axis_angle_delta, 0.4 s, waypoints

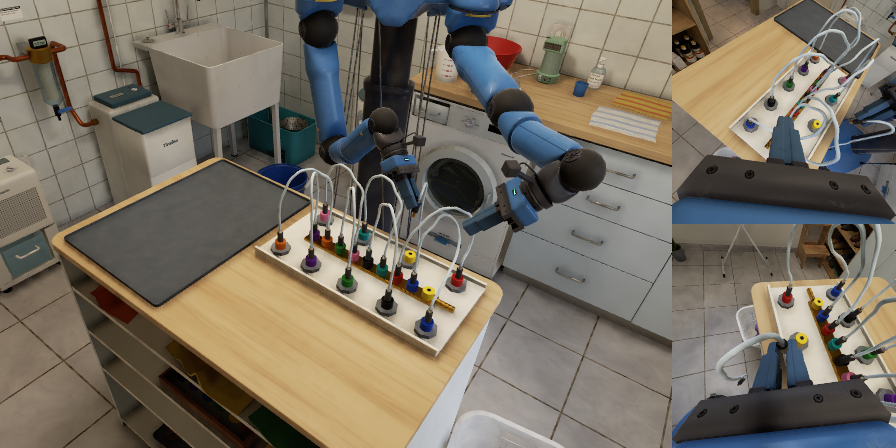R 510 130 137, 57 48 -67, 80 -52 31, 13. L 736 242 249, 1 -72 -69, -100 -6 5, 0. Base. Camera 1554 90 820, -79 -12 -60, -18 98 5

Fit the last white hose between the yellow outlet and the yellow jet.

right position: -0.1 -0.8 0.8; rotation: 0.23 -0.55 0.81 1.9; gripper: 0.0
left position: 0.5 -0.8 0.5; rotation: -0.51 -0.59 0.63 3.2; gripper: 4.0
base: 0.0 0.0 0.0
